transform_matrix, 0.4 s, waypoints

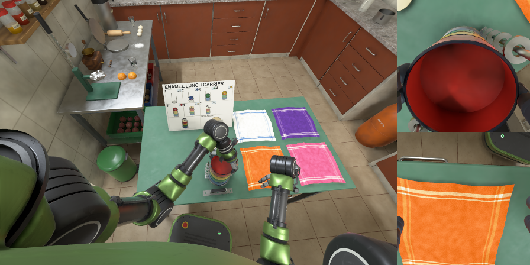R 399 -301 952, -1 0 -100, -42 91 1, 126, tips 0 -75 146, 12 74 147, -12 74 147. L 411 -39 991, 0 1 -100, -50 -87 0, 101, tips 0 58 146, 12 -59 148, -12 -61 147. Base. Camera 100 13 1742, 52 11 -85, 21 -98 0
right matrix: -0.907 -0.422 -0.008 0.399 -0.422 0.907 0.002 -0.301 0.006 0.005 -1.000 0.952; gripper: 0.126; thumb: 0.000 -0.075 0.146; index: 0.012 0.074 0.147; middle: -0.012 0.074 0.147
left matrix: 0.866 -0.501 -0.002 0.411 -0.501 -0.866 0.006 -0.039 -0.005 -0.004 -1.000 0.991; gripper: 0.101; thumb: 0.000 0.058 0.146; index: 0.012 -0.059 0.148; middle: -0.012 -0.061 0.147
base: 0.000 0.000 0.000

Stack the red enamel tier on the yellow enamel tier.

right matrix: -0.907 -0.422 -0.008 0.399 -0.422 0.907 0.001 -0.301 0.007 0.004 -1.000 0.952
left matrix: 0.865 -0.501 -0.003 0.410 -0.501 -0.865 0.005 -0.039 -0.005 -0.003 -1.000 0.989; gripper: 0.108; thumb: 0.000 0.062 0.146; index: 0.012 -0.064 0.147; middle: -0.012 -0.065 0.147
